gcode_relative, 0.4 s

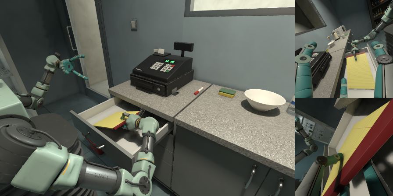R 512 -1 823, 3 95 -32, -2 -32 -95, 3, tips 0 -10 146, 6 8 144, -3 8 146. L 457 289 1097, 23 -97 -7, -97 -23 5, 142, tips 0 82 147, 71 -41 147, -71 -41 147. Camera 68 -603 1372, 65 58 -48, 66 -75 -3

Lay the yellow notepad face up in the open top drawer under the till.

T1 G91 G1 X0.2 Y-1.8 Z-2.6 A-0.2 B0.3 C0.0 S38.7
